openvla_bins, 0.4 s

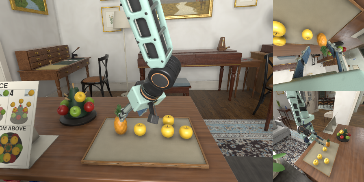R -18 90 646, -31 49 81, -86 21 -46, 70. Base. Camera 417, -5 -94 -33

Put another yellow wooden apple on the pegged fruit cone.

156 132 152 105 107 103 130 128 128 128
